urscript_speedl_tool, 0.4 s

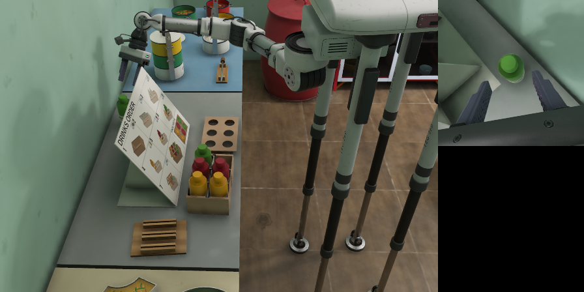R -367 888 1420, -31 82 -48, -84 0 54, 60. Base. Camera 1065, -2 65 76, 100 3 0

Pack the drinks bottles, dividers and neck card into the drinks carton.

speedl(in_tool([0.012, -0.002, 0.037, 0.00, 0.00, 0.00]), a=5)
rq_move(116)
set_base([0.000, 0.000, 0.000])
